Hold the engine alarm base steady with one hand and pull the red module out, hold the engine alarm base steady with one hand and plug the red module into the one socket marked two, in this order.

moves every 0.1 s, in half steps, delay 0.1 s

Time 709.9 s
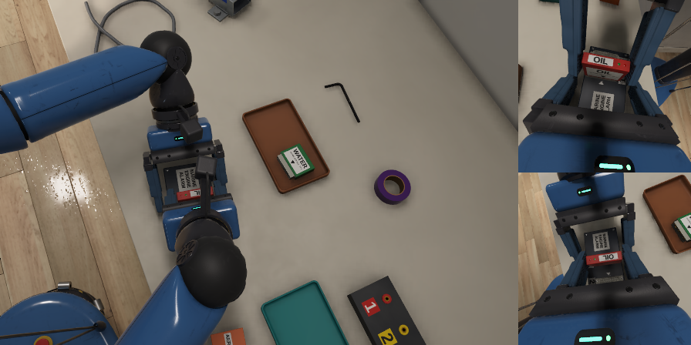C566 R485660310485574566597500522055e449616205 L484670309516569430403500477086e414605303

R500498500500500500490 L500500500500500500460
R500498500500500500490 L500500500500500500490
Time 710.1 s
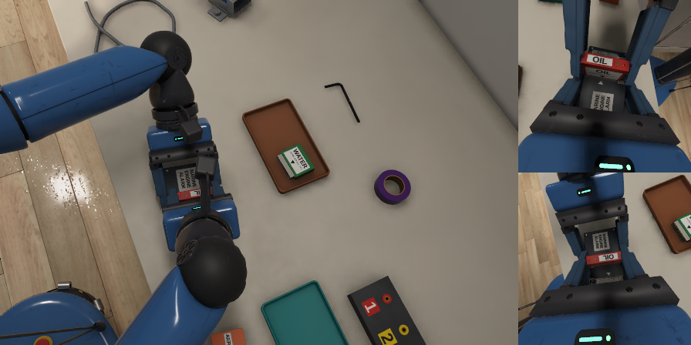C566 R485660310485574566597500522054e449616205 L484670309516569430403500478075e414605303

R498498499500500500490 L500500500500500500490
L500500500500500500490
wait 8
L500504500
R500496500 L500508500
R500494500 L500510500
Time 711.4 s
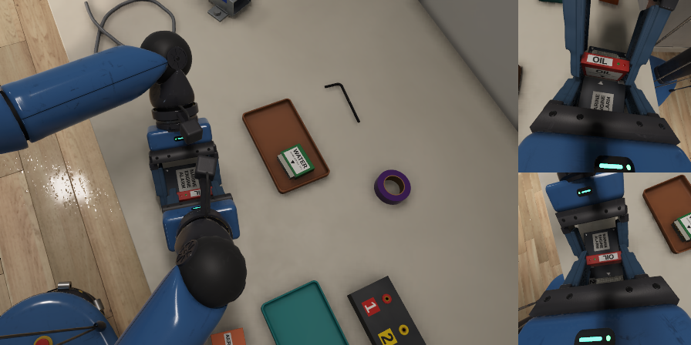C566 R485660310485574566598500522054e449616205 L484670309516569430403500478075e414605304

R500490500 L500512500
R500486500
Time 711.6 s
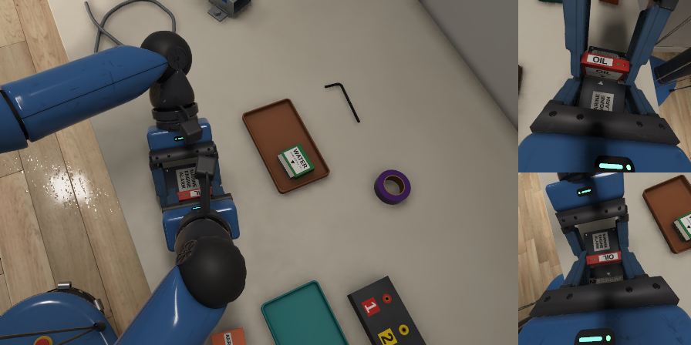C566 R485660310485574566598500522054e449616206 L484670309516569430402500478075e414605304

R500482500
R500478500 L500514500
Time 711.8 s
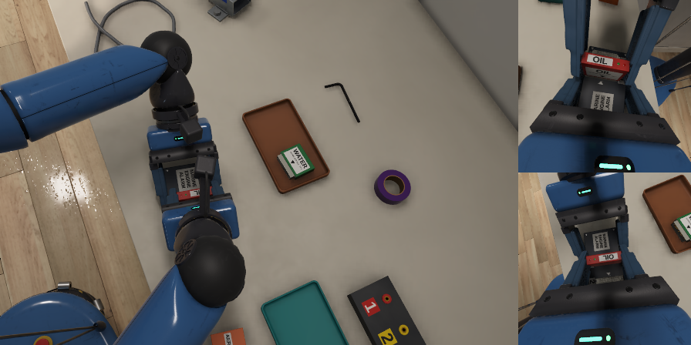C566 R485660310485574566598499522054e449616206 L484670309516569430402500478075e414605304

R500478500
R500478500 L500510500
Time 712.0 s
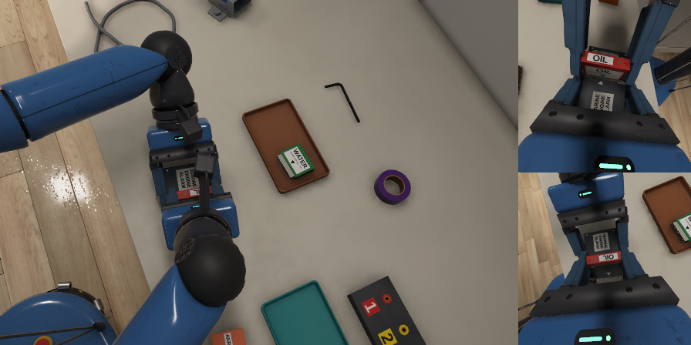C566 R485659310486574566598499522054e449616206 L484670309516569429402500478075e414605304

R503490500 L500508500
hold
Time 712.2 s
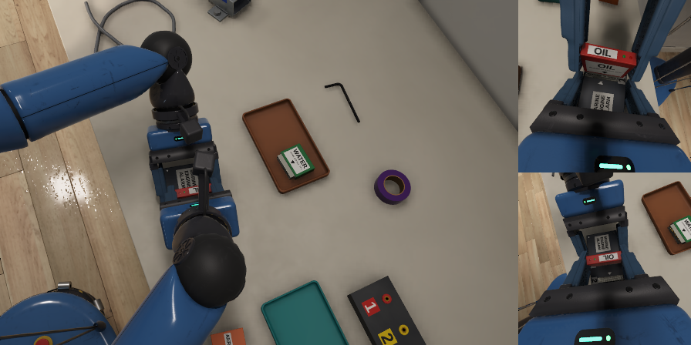C566 R485656310485573566597500522054e449616206 L484670309516569430402500478075e415604304

hold
hold
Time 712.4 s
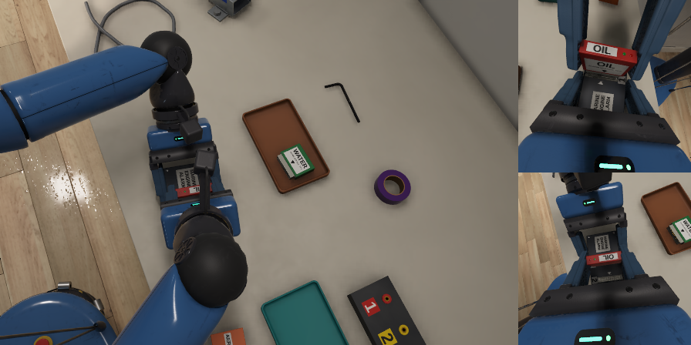C566 R485656310485574566597500522054e449616206 L484670309516569430402500478075e414605304

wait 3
R500500503
hold
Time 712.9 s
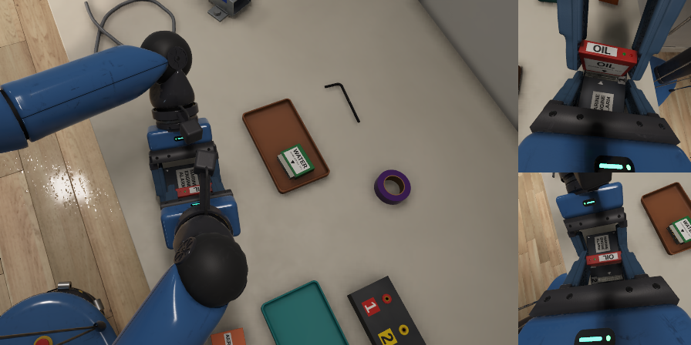C566 R485656310485574566597500522054e449616206 L484670309516569430402500478075e414605304

hold
hold
R505500486
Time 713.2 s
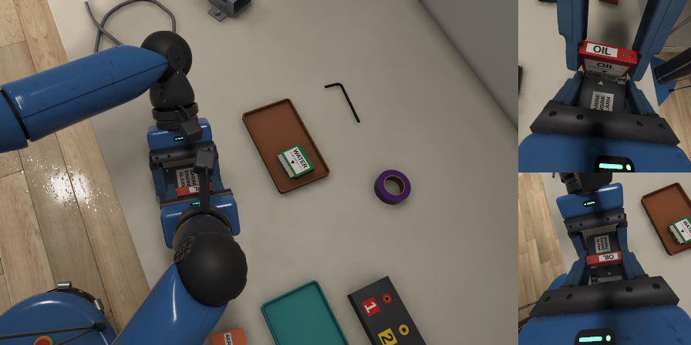C566 R485656310485574566597500522054e449616206 L484670309516569430402500478075e414605304

R508500473
R509504467
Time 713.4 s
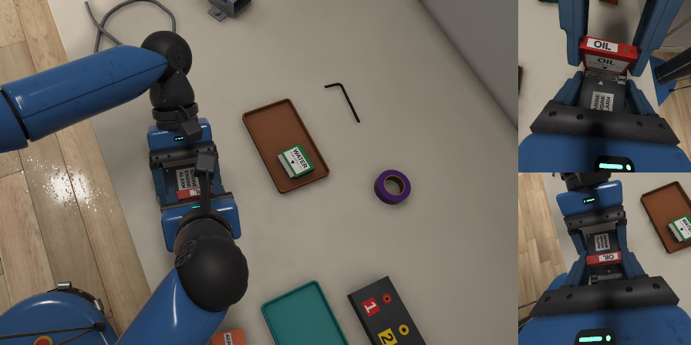C566 R486656308485574566597500522054e449616205 L484670309516569430402500478075e414605304

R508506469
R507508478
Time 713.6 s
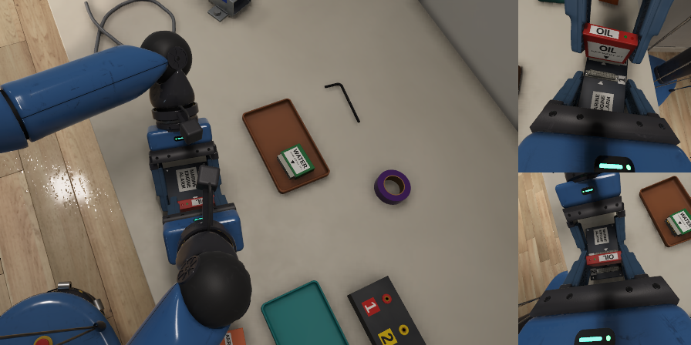C566 R487656304485574566597500522054e448617202 L484670309516569430402500478075e414605304

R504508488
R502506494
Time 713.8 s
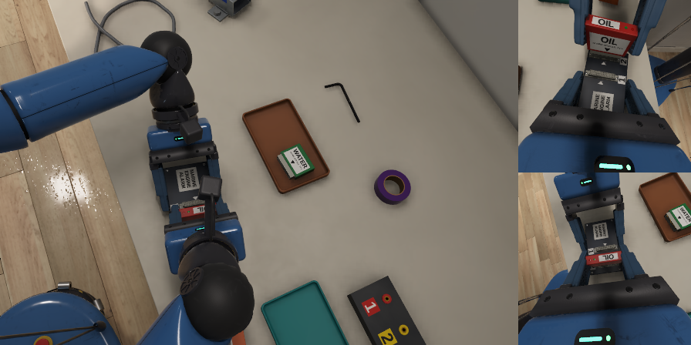C566 R487657302485573566597500522054e447617201 L484670309516569430402500478075e414605304

hold
R502500501
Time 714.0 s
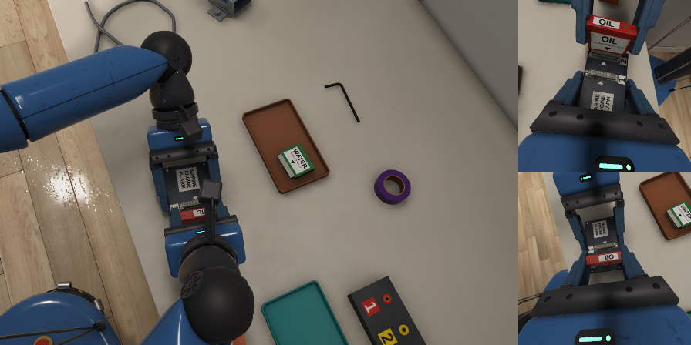C566 R487657301485574566597500522054e447617200 L484670309516569430402500478075e414605304

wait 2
R502502501
R502508501
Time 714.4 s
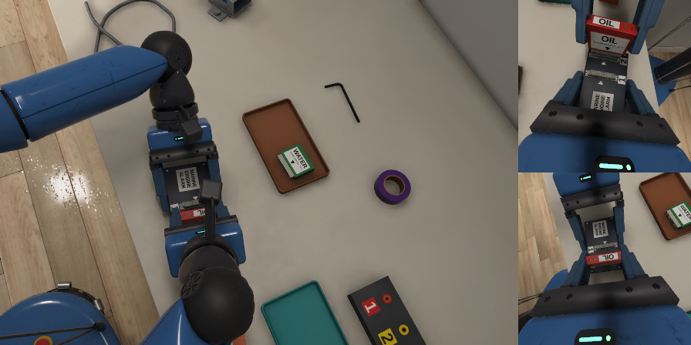C566 R487657302485574566597500522054e447617200 L484670309516569430402500478075e414605304

R502512501
R502512501
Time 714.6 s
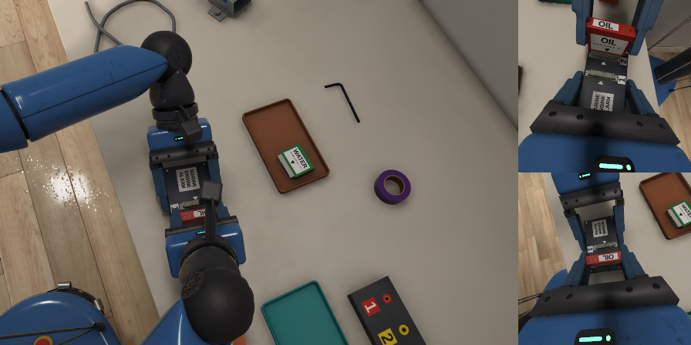C566 R487658302485574566597500522054e447617200 L484670309516569430402500478075e414605304

R502510501
R502512501
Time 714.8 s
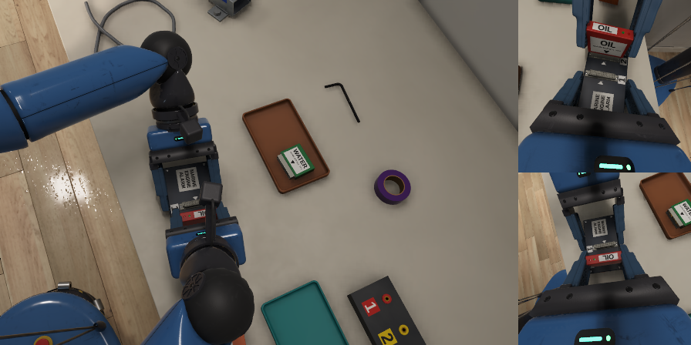C566 R487659302485573566597500522054e447617200 L484670309516569430402500478075e414605304

R502514501
R502518501500500500500
